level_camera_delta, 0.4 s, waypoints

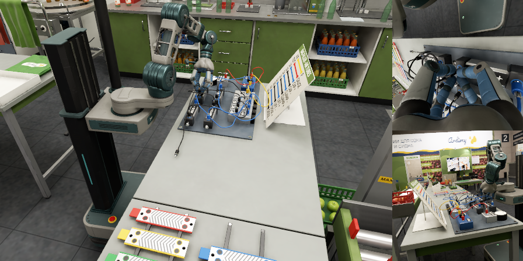R 19 652 1258, -16 82 -55, 84 40 35, 10, tips 0 -19 156, 10 0 152, 0 10 152, -17 0 155. Base. Camera 1584, 0 59 81, 100 1 0

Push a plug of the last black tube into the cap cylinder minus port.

R500506500501499500490t500505498i503500501m500502501r505498498 B501500500
